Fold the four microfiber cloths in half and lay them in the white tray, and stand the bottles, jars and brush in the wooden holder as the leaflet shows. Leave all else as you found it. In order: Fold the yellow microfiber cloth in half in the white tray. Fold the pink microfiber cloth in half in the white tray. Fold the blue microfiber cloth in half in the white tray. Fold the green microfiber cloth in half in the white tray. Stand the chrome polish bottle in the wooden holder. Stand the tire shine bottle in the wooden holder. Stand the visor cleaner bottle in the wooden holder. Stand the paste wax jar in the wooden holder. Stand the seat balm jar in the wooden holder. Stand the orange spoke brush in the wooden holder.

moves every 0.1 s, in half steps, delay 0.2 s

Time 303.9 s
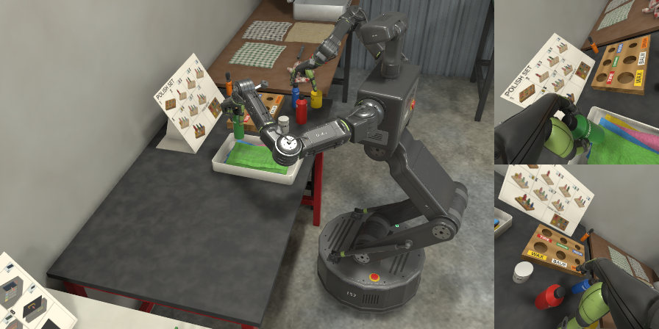C538 R545756717500600500420500560096t515488623i523604625m506607625r490540566l478539559e606703767 L473759658500600500555500417033t517482624i524432625m507435625r490457556l478458551e519738575

R495516494500498500500t500515501i500490500m500488500
R494526492500496500500t500505500m500489500
R492534491t500502499m500495500
R493538494t500502500m500496500
R499540498500498500500t500501500m500499500
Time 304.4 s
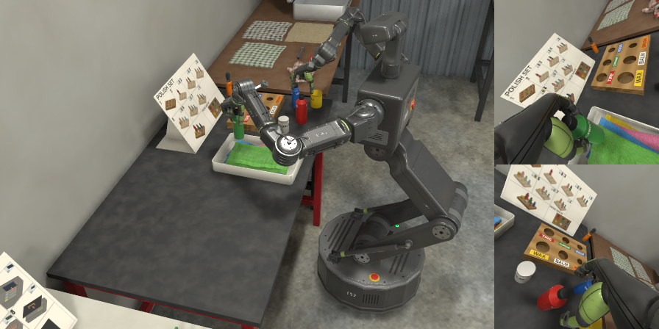C538 R544761715500600500419500558075t515502625i523592626m506592625r490540566l478539559e603705766 L473759658500600500555500417033t516482624i524432625m507435625r490457556l478458551e519738575

R502540501t500508501i500497501m500496500r500500499
R504540501t499500500i501500500m501500500r500501500
R502540501t500508500i500496500m500496499r500500499l501500499
R502538501t500514499i500493500m500493499r500500497l501500497
R504530501t501519499i499490500m500491499r500500497
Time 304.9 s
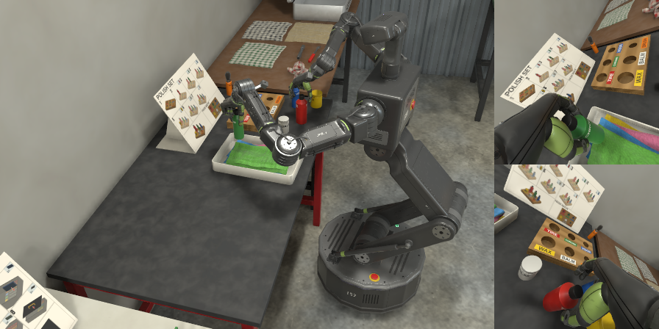C538 R543772715500600501418500557070t515505625i524591626m506589625r490540566l478539559e599711767 L473759658500600500555500417033t516482624i524432625m507435625r490457556l478458551e519738575

R504520501t500494500i500501500m500503501r500500501l500500501
R502510501t499486500r500500502l500500502
Rt499484500
Rt500494500l500500501
Rt500499500
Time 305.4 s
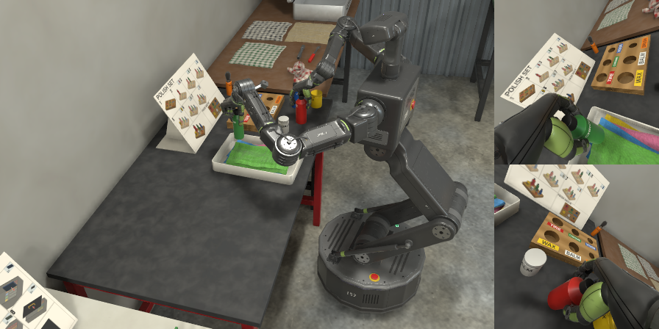C538 R543779714500600500418500557066t515507625i523588626m506588626r490540566l479539559e598714767 L473759658500600500555500417033t516482624i524432625m507435625r490457556l478458551e519738575

hold
Rt500504500i500496500m500495500
hold
Ri500496500
Rt500503500i500496500m500495500
R504498501t500503500i500496500m500495500
